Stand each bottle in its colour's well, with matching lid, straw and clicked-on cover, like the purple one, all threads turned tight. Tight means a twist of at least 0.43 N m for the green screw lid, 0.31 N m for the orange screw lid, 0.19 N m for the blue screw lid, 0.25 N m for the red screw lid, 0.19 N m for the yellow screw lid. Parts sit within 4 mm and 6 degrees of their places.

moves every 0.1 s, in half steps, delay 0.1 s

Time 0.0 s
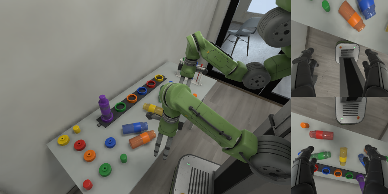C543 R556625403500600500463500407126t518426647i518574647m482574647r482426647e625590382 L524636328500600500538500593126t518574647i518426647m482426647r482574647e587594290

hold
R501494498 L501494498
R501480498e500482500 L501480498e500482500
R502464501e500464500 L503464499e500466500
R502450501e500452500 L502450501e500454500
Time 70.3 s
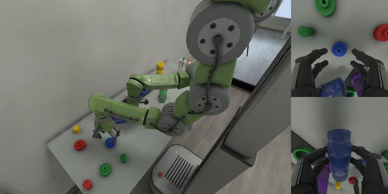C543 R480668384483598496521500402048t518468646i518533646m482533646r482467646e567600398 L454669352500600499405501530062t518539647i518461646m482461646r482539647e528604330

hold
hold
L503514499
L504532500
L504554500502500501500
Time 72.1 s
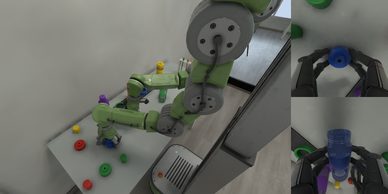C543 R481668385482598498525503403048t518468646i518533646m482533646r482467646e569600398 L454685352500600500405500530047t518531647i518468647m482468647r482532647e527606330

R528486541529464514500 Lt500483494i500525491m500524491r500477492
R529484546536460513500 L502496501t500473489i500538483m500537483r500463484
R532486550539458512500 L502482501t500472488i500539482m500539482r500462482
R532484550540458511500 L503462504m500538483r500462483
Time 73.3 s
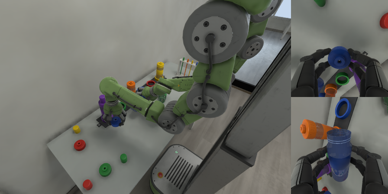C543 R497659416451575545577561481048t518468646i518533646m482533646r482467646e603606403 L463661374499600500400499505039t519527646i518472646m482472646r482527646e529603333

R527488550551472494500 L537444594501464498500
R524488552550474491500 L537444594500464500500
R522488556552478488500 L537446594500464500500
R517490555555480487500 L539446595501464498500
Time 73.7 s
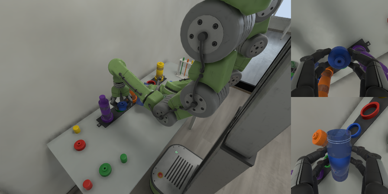C543 R502656426444560557580558516048t518468646i518533646m482533646r482467646e612605405 L470651391499600500402499482039t519527646i518472646m482472646r482527646e525601340

R516492554555482487500 L537446594501466498500
R510492556553484486500 L537448594503466499500
R505494557554486484500 L539452595503464499500
R500496557553490483500 L541454596501464498500
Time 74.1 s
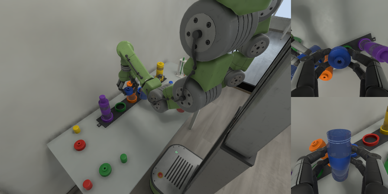C543 R505653440440539570580534550048t518468646i518533646m482533646r482467646e616605404 L478638414499600500411499455039t519527646i518472646m482472646r482527646e520597352

R491498561550492484500 L540460597501466498500
R483498564542494487500 L539464599502466501500
R478502561525498491500 L541470600502464501500
R476502551511500497500 L542476601503464499500
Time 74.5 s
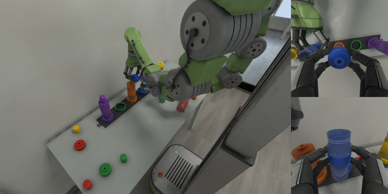C543 R503652453438520576578504562048t518468646i518533646m482533646r482467646e611607402 L487630435500600499426499433039t519527646i518472646m482472646r482527646e518590368

R479502534 L541482600503466499500
R488500518 L537486594503468499500
R494498506 L531490572503476499500
Rt500526491m500459483 L520496546502484501500
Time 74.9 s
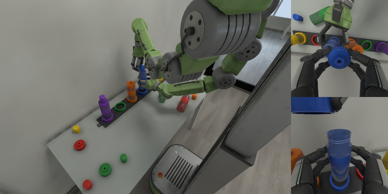C543 R499653462439517577578500562048t518468646i518533646m482533646r482467646e605608402 L495626456500600499445499417039t519527646i518472646m482472646r482527646e519581385

L510498519502492501500i501539482m501538483r501463483
Li501539482m501538483r501463483
L500498496503500499500i501539482m501538483r501463483
Li501539482m501538483r501463483
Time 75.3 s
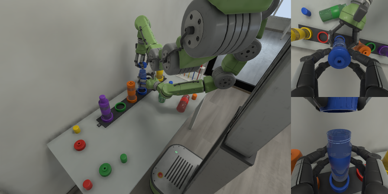C543 R498653462439517577578500562048t518468646i518533646m482533646r482467646e605608402 L498626463499600499451499413039t519527646i518472646m482472646r482527646e519576390

Li501539482m501538483r501463483
Li501539482m501538483r501463483
R501500498 L500498496t499474490i501539482m501538483r501463484
R500500496 L498498495i501539482m501538483r501463484
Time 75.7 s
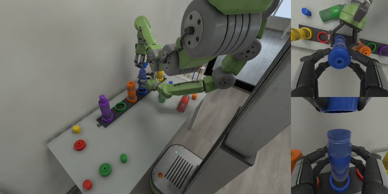C543 R498653462439517577578500562048t518468646i518533646m482533646r482467646e605608402 L498626463500600500451500413039t519527646i518472646m482472646r482527646e519577390

Li501539482m501538483r501463483
Li502539482m502538483r502463483
Li502539482m502538483r502463483
Li502539482m502538483r502463484
R501500498 L502502497500492500500i502539482m502538483r502463484
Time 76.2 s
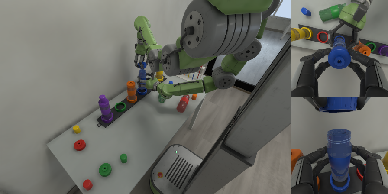C543 R498653462439517577578500562048t518468646i518533646m482533646r482467646e605608402 L498626462500600500451500413039t519527646i518472646m482472646r482527646e519577389

R498506499498500499500 L502508497500480500500i502539482m502538483r502463483
R497514498497500496500 L501520498500460500500i502539482m502538483r502463483
R497524496496500495500 L499532497500436500500i502539482m502538483r502463484
R499528497 L500542496500418500500i502539482m502538483r502463484
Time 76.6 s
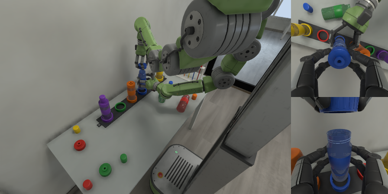C543 R498655462439519577578500562048t518468646i518533646m482533646r482467646e604608402 L498628463500600500465500406039t519527646i518472646m482472646r482527646e519577389

R501524498 L500546496502410501500i502539482m502538483r502463484
R501522498 L501546498502408501500i502539482m502538483r502463484
R502522497 L501544498502410501500i502539482m502538483r502463484
R501522498 L502536497500424500500i502539482m502538483r502463484
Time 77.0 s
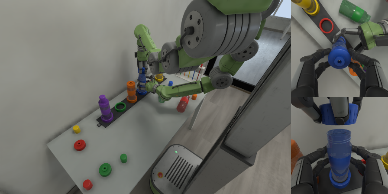C543 R498661462439521577578500562048t518468646i518533646m482533646r482467646e601608402 L498638462500600500526500404039t519527646i518472646m482472646r482527646e520579388

R501518498 L502526497500444500500i502539482m502538483r502463484
R499508497 L499512497503468499500i502539482m502538483r502463484
L499504497502486501500i502539482m502538483r502463484
Li502539482m502538483r502463484
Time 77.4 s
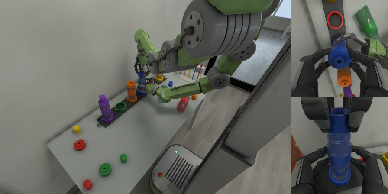C543 R498665462439521577578500562048t518468646i518533646m482533646r482467646e599608403 L498644463500600500564500423039t519527646i518472646m482472646r482527646e520580388

Li502539482m502538483r502463484
Li502539482m502538483r502463484
Li502539482m502538483r502463484
L500500496i502539482m502538483r502463484
L498506495i502539482m502538483r502463484
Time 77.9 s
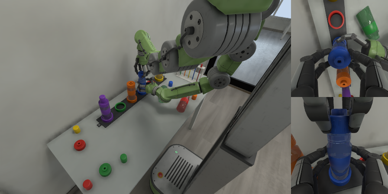C543 R498664462439521577578500562048t518468646i518533646m482533646r482467646e599608403 L498644462500600500565500424039t519527646i518472646m482472646r482527646e520580388

L500512496i502539482m502538483r502463484
L502518497i502539482m502538483r502463484
L502520497i502539482m502538483r502463484
L499516497501526498500i502539482m502538483r503463484
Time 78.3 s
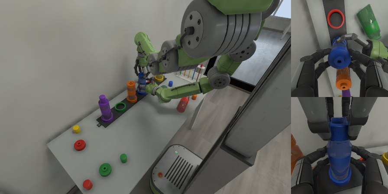C543 R498664462439521577578500562048t518468646i518533646m482533646r482467646e599608403 L498647462500600500565500424039t519527646i518472646m482472646r482527646e520580388

L499506497501568498500i503539482m503538483r503463484
L500500496500600500500i503539482m503538483r503463484
L500502496502612501500i503539482m503538483r503463484
L502502497500614500500i503539482m503538483r503463484
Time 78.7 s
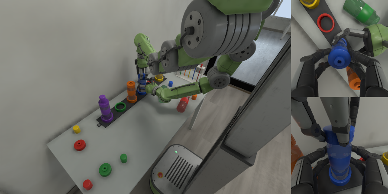C543 R498665462439521577578500562048t518468646i518533646m482533646r482466646e599608403 L498649462500600500518500402039t519527646i518472646m482472646r482527646e519580388

L502502497500614500500i503539482m503538483r503463484
L502502497500614500500i503539482m503538483r503463484
L500502496500614500500i503539482m503538483r503463484
L500502496500614500500i503539482m503538483r503463484
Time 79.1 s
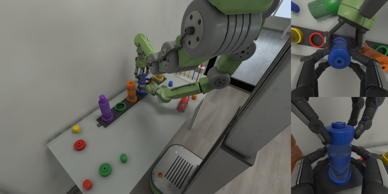C543 R498665462439521577578500562048t518468646i518533646m482533646r482466646e599608403 L498649462500600500449500414039t519527646i518472646m482472646r482527646e519580388

L502502497500614500500i503539482m503538483r503463484
L502502497500614500500i503539482m503538483r503463484
L502502497500614500500i503539482m503538483r503463484
L502502497500614500500i503539482m503538483r503463484
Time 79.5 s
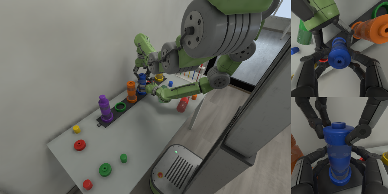C543 R498665462439521577578500562048t518468646i518532646m482533646r482466646e599608403 L498649462500600500402500480039t519527646i518472646m482472646r482527646e519579388

L502502497500614500500i503539482m503538483r503463484
L502502497500612500500i503539482m503538483r503463484
L500502496501614498500i503539482m503538483r503463484
L501502494501614498500i503539482m503538483r503463484
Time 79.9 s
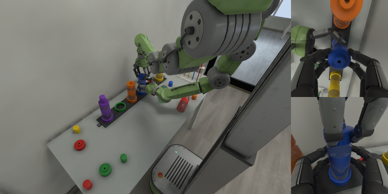C543 R498665462439521577578500562048t518468646i518533646m482533646r482466646e599608403 L498649462500600500425500566039t519527646i518472646m482472646r482527646e520579388

L501502494500614500500i503539482m503538483r503463484
R501498498500500500500 L502502497500614500500i503539482m503538483r503463484
L502502497500614500500i503539482m503538483r503463484e499500502
L500502496500614500500i503539482m503538483r503463484
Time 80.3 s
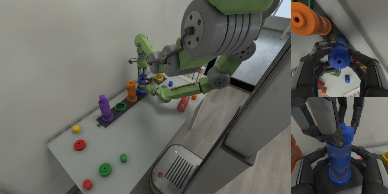C543 R498665462439521577578500562048t518468646i518532646m482533646r482466646e599608403 L498649462500600500487500599039t519527646i518472646m482472646r482527646e520579388

L500502496500614500500i503539482m503538483r503463484
L500502496498614499500i503539482m503538483r503463484
L500502496500614500500i503539482m503538483r503463484
L500502496500614500500i503539482m503538483r503463484
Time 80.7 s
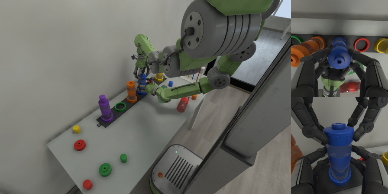C543 R498665462439521577578500562048t518468646i518532646m482533646r482466646e599608403 L498649462500600500564500577039t519527646i518472646m482472646r482527646e519578388

L500502496500612500500i503539482m504538483r504463484e499500502
L500502496500614500500i504539482m504538483r504463484
L500502496500614500500t498474489i504539482m504538483r504463484
L500500496499590502500i504539482m504538483r504463484
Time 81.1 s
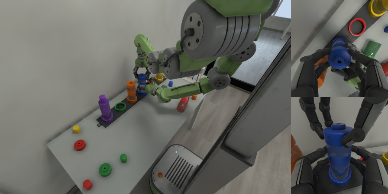C543 R498665462439521577578500562048t518468646i518532646m482533646r482466646e599609403 L498650462500600501600500494039t519527646i518472646m482472646r482527646e519578388

L500500496499546502500i504539482m504538483r504463484
Li504539482m504538483r504464484
Li504538482m504538483r504464484
Li504538482m504538483r504464484
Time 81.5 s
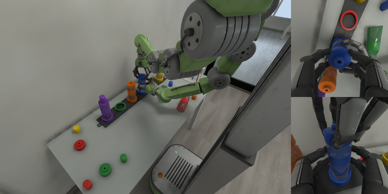C543 R498665462439521577578500562048t518468646i518532646m482533646r482466646e599609403 L498650462500600500594500465039t518527646i518472646m482472646r482527646e520578388

Lt500486496i502521494m502520494r502480494
L502498497t500499500i500500501m500501500r500499500
Lt500501500i500499500m500499500r500501500
Lt500501500i500499500m500499500r500501500
Lt500502500i500499500m500499500r500501500
Lt500502500i500498500m500498500r500502500
L499498497500476500500t500508500i500492500m500492500r500509500
L499498497500434500500t500508500i500491500m500491500
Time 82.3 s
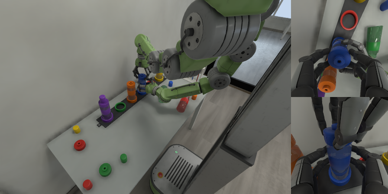C543 R498665462439521577578500562048t518468646i518532646m482533646r482466646e599609403 L498650462500600500594500465046t519531646i518469647m482469646r482530646e520578388

L501496498500402500500t500505500i500494500m500495500r500506500
L501496498500390500500i500498500
L501498498500388500500
Rt500526492 L501498498502388501500i500501500
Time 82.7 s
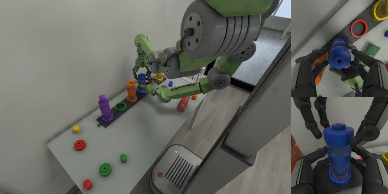C543 R498665462439521577578500562048t518468646i518532646m482533646r482466646e599609403 L498649462500600500597500525061t519538646i518461647m482462646r482538646e520578388

L501498498502388501500
L502498497500388500500
L500498496500388500500
L499498497500388500500
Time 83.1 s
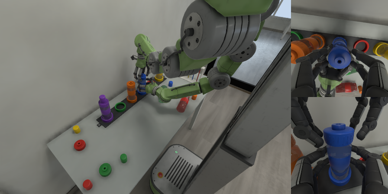C543 R498665462439521577578500562048t518468646i518532646m482533646r482466646e599609403 L498649462500600500548500588060t519538646i518462647m482462646r482538646e520579388

L501498498500388500500t500500501
L502498497500388500500
L502498497500388500500
L499498497500388500500
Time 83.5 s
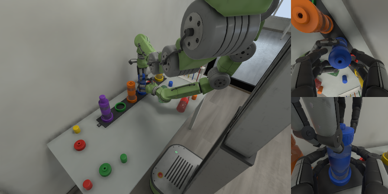C543 R498665462439521577578500562048t518468646i518532646m482533646r482466646e599609403 L498649462500600500470500595060t519538647i518462647m482462646r482538646e519580388

L499498497500388500500
L501498498500388500500
L501498498499388502500
L501498498499388502500
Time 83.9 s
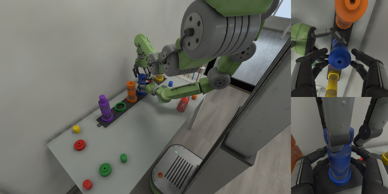C543 R498665462439521577578500562048t518468646i518532646m482533646r482466646e599609403 L498649462500600500410500543060t519538647i518462647m482462646r482538646e519580388

L502498497500388500500
L502498497500388500500
L500500496500388500500
L499498497500388500500
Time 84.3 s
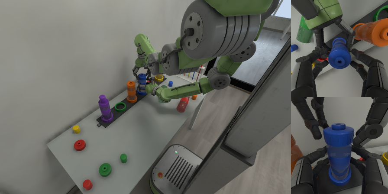C543 R498665462439521577578500562048t518468646i518532646m482533646r482466646e599609403 L498649462500600500404500474060t519538647i518462647m482462646r482538646e520580388

L499498497502412501500
L501498498502456501500
L502500497500488500500
hold
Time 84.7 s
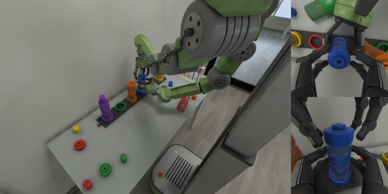C543 R498665462439521577578500562048t518468646i518532646m482533646r482466646e599609403 L498650462500600500443500418060t519538647i518462647m482462646r482538646e520581388

hold
Lt500494500i500506500m500506500r500494500
L499500497t500489500i500511500m500511500r500489500
Lt500488500i500512500m500512500r500488500
